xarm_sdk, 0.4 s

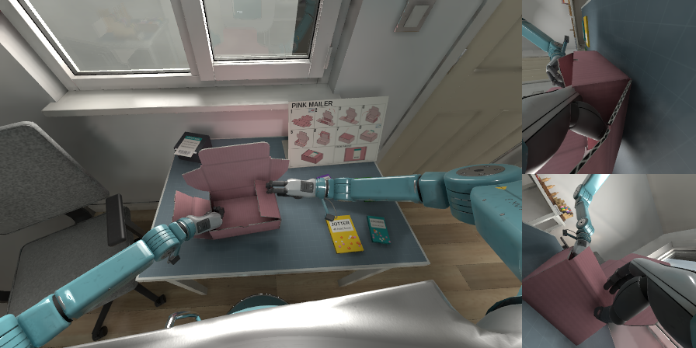R 468 -110 94, 40 62 -68, -1 74 67, 37, tips 15 20 124, 21 71 125, 4 73 125. L 460 112 23, 75 0 -67, -1 100 -1, 0, tips 15 -39 124, 22 -51 126, 4 -52 125. Base. Camera 134 -12 654, 60 -9 -80, -15 -99 0
right.set_servo_cartesian([467.7, -110.2, 93.6, 135.1, 17.5, 163.9])
right.set_gripper_position(328)
right.move_thumb(14.6, 20.3, 124.2)
right.move_index(20.7, 71.4, 125.1)
right.move_middle(3.9, 73.2, 125.2)
left.set_servo_cartesian([459.6, 112.1, 22.6, -179.1, 48.2, -178.6])
left.set_gripper_position(0)
left.move_thumb(14.6, -39.5, 124.1)
left.move_index(21.6, -51.4, 125.7)
left.move_middle(4.0, -51.7, 125.2)
base.move(0.0, 0.0, 0.0)

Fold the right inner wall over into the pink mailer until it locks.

right.set_servo_cartesian([468.0, -100.0, 74.4, 152.5, 23.7, 169.1])
right.set_gripper_position(345)
right.move_thumb(14.8, 21.0, 124.2)
right.move_index(21.4, 74.5, 125.3)
right.move_middle(3.9, 73.0, 125.2)
left.set_servo_cartesian([459.7, 117.2, 12.1, -180.1, 50.4, -179.8])
left.move_thumb(18.3, -64.9, 112.9)
left.move_index(19.1, -33.0, 116.9)
left.move_middle(4.5, -44.3, 120.7)
base.move(0.0, 0.1, 0.0)
